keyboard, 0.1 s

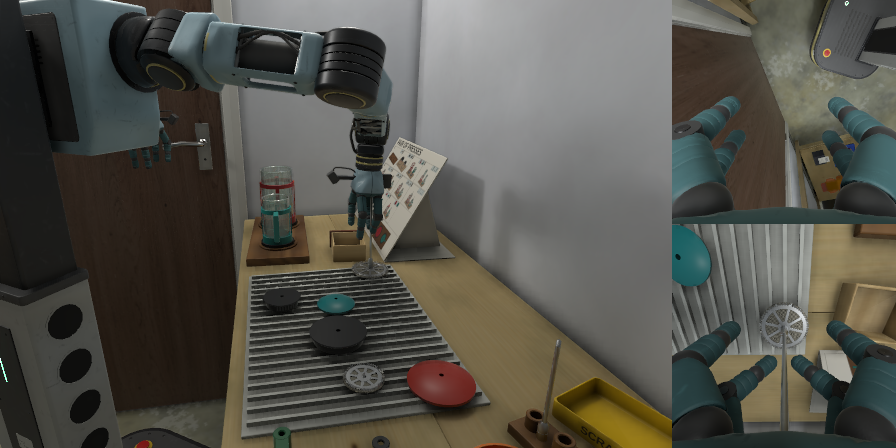R 60 314 921, -8 100 -1, -17 0 99, 78, tips 19 -47 131, 19 47 131, -19 15 129, -19 -15 129. L -513 202 1178, 0 100 0, -17 0 -99, 80, tips 19 48 131, 19 -48 131, -19 -48 131, -19 48 131. Base. Camera 1201, 0 32 95, 100 1 0

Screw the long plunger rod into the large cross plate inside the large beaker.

-
